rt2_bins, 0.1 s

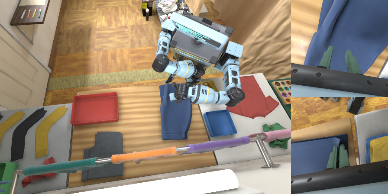R 255 89 804, 4 -5 -100, -59 80 -7, 4. L 485 35 875, -12 -9 -99, -60 80 0, 33. Base. Camera 986 34 1835, -39 -19 -90, -48 88 2

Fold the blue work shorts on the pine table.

0 128 128 128 128 128 128 255 120 117 125 125 133 128 179 128 128 128
